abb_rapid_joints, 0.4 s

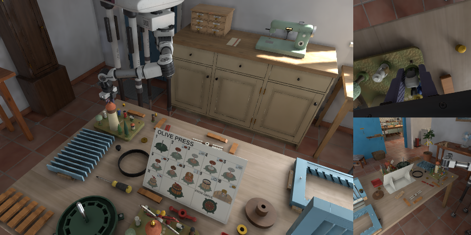R joints 36 92 100 107 91 79 20, 249 -479 79, -1 1 -100, -30 95 1, 25. Torso joints 683. Base. Camera 1358 -1027 972, -53 55 -64, 71 70 2
MoveAbsJ [35.6,91.8,100.3,107.1,90.6,79.3,20.0], vmax, fine, tool0;
g_MoveTo 24.9;
Set_torso [682.9];
Set_base [0.0,0.0,0.0];

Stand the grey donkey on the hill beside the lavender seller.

MoveAbsJ [35.9,90.6,101.7,106.5,92.1,78.1,19.9], vmax, fine, tool0;
g_MoveTo 20.0;
Set_base [-0.1,0.0,0.0];
